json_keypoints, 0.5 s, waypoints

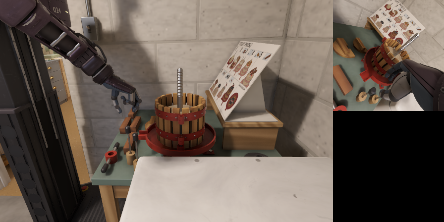R 367 -183 206, 1 1 -100, 96 28 1, 31, tips 12 18 104, 20 61 106, 5 61 105, -8 34 56, -18 33 50. Base. Camera 523 -737 423, -5 92 -38, 100 4 -3
{"arm": {"points": [366.0, -184.0, 325.7, 342.4, -190.5, 205.5, 390.9, -176.2, 205.8], "thumb": [12.2, 18.2, 104.3], "index": [19.7, 61.3, 105.7], "middle": [5.2, 61.4, 105.1], "ring": [-8.0, 33.9, 55.8], "little": [-17.9, 32.7, 50.5]}, "base": [0.0, 0.0, 0.000]}

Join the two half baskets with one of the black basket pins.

{"arm": {"points": [361.8, -182.0, 258.4, 337.5, -190.2, 138.4, 386.3, -175.6, 138.4], "thumb": [12.3, 17.8, 104.4], "index": [19.7, 61.5, 105.7], "middle": [5.1, 61.5, 105.3], "ring": [-8.0, 33.9, 55.9], "little": [-17.7, 32.7, 50.6]}, "base": [0.1, -0.1, 0.000]}
